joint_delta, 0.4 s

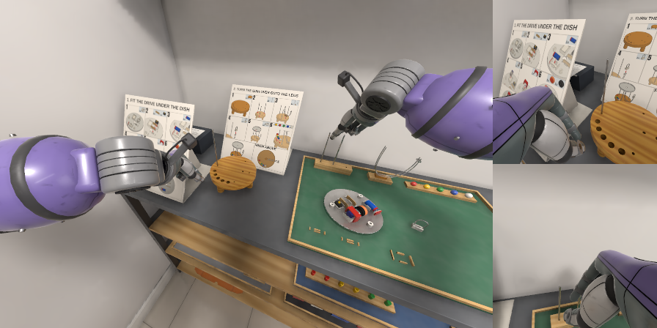R joints 120 56 -82 99 52 -80 105, 643 -283 176, 34 27 -90, 61 -79 0, 4, tips 14 33 124, 15 61 125, 6 43 74, -10 40 66. L joints 109 56 -82 133 40 -83 121, 512 129 118, 27 -42 -87, -84 -55 0, 0, tips 15 -38 124, 16 -55 125, 6 -43 74, -10 -40 66. Torso joints 386. Base. Head 0 39. Camera 186 0 426, 78 0 -63, 0 -100 0

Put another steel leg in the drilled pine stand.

R483510490446465470565500t500500500i500500500m500499499r500500500 L501500500500500499500501t500500500i500500500m500500500r500500500 E500500
